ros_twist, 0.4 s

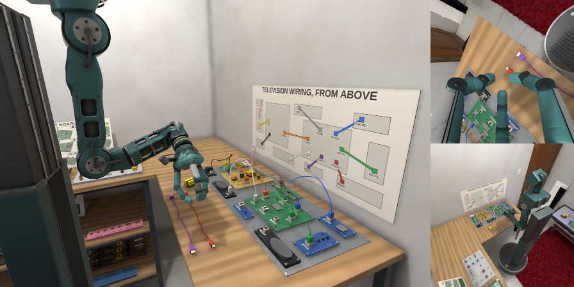R 343 -112 955, 8 -52 -85, -10 84 -53, 28, tips 0 -22 152, 19 11 152, -20 11 152. Base. Camera 237 -706 1294, 27 92 -28, 96 -29 -5

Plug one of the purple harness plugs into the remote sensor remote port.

twist: {linear: {x: -0.100, y: 0.049, z: -0.170}, angular: {x: -0.53, y: -0.07, z: -0.03}}
gripper: {position: 0.029}
thumb: {thumb_x: 0.000, thumb_y: 0.000, thumb_z: 0.000}
index: {index_x: 0.000, index_y: 0.000, index_z: 0.000}
middle: {middle_x: 0.000, middle_y: 0.000, middle_z: 0.000}
cmd_vel: {linear: {x: 0.000, y: 0.000}, angular: {z: 0.000}}
